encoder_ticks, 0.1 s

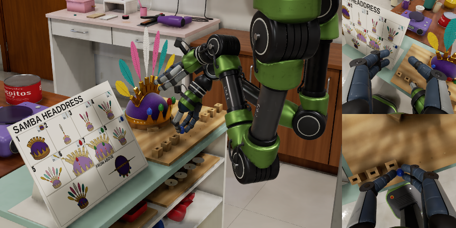R joints -4 -8 127 27 -84 115, 484 -163 72, 31 -13 -94, -38 -92 0, 9, tips 0 -13 145, 12 13 146, -12 14 147. L joints -48 9 133 -21 -81 128, 499 -34 280, 77 28 -57, 34 -94 0, 39, tips 0 29 145, 12 -28 146, -12 -28 146. Torso joints 544. Base. Camera -159 1366 816, 38 -84 -39, -91 -41 0
2001,1962,3488,2359,1094,3358,9,0,-13,145,12,13,146,-12,14,147,1497,2148,3565,1812,1129,3507,39,0,29,145,12,-28,146,-12,-28,146,544,0,0,2048

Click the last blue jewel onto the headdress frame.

2082,2028,3504,2384,992,3344,0,0,-8,143,12,9,145,-12,8,145,1496,2148,3565,1812,1129,3507,39,0,29,145,12,-28,146,-12,-28,146,544,0,0,2048
